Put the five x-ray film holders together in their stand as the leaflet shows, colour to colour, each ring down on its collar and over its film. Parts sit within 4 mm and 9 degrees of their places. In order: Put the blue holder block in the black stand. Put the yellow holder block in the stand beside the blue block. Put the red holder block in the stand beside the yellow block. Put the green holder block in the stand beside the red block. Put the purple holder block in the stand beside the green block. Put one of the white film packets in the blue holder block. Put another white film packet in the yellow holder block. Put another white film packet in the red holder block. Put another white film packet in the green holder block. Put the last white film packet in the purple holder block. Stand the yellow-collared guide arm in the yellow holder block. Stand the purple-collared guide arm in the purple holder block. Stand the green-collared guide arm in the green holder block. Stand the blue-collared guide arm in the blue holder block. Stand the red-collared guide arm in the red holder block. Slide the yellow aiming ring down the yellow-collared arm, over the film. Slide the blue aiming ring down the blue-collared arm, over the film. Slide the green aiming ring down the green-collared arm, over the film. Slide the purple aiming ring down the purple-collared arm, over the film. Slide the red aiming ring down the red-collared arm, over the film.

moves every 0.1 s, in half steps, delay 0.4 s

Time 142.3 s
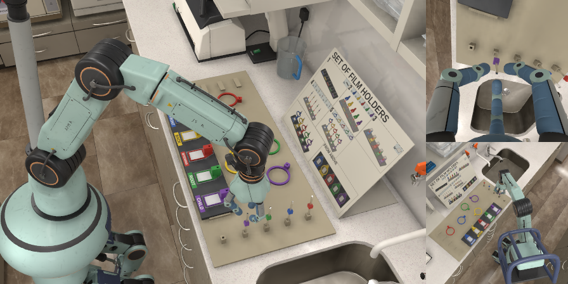C548 R524743409500600501600500504026t500479646i518511646m482510647e448651435

R500514500t500504500i496498500m504498500
R500528500
R500532500t500504500i496498500m505497500
R500526500499500499500t500504500i496497500m505497500
R500516500t500504500i496497500m505497500
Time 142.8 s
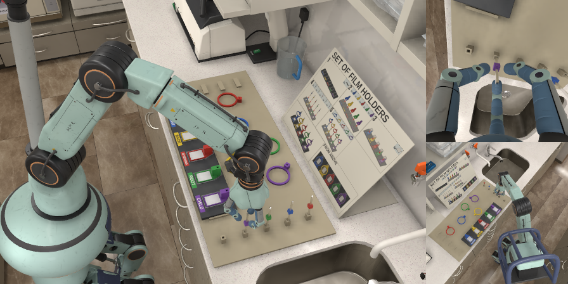C548 R524749409500600500600500503026t500479646i518511646m482510647e449652435

R500508500t500504500i496497500m505497500
Ri500499500m505497500
Rt500502499i496498498m504498498
Rt500505497i491495495m508496495
Rt500507496i489494494m509495494
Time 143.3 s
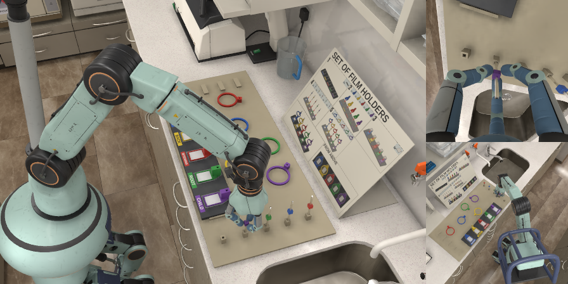C548 R524756409500600499600500504013t500485646i513508647m488507647e451653435

R500496500t500505497i491495495m507497495
R500476500i492495496
R500452500i495494497m505497497
R501434501t500506498m504497498
R504430507
